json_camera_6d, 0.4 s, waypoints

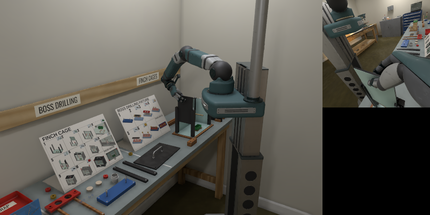R 162 -52 1828, 77 63 -8, -37 35 -86, 0, tips 16 35 125, 20 50 122, 5 49 119. Base. Camera 798, -2 -95 -31
{"arm": {"position": [0.162, -0.052, 1.828], "rotation": [0.512, -0.692, -0.509, -0.374, 0.354, -0.857], "gripper": 0.000, "thumb": [0.016, 0.035, 0.125], "index": [0.020, 0.050, 0.122], "middle": [0.005, 0.049, 0.119]}, "base": [0.000, 0.000, 0.000]}

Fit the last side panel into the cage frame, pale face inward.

{"arm": {"position": [0.162, 0.018, 1.850], "rotation": [0.515, -0.689, -0.510, -0.373, 0.356, -0.857], "gripper": 0.000, "thumb": [0.012, 0.061, 0.114], "index": [0.020, 0.038, 0.115], "middle": [0.005, 0.040, 0.114]}, "base": [0.000, 0.000, 0.000]}
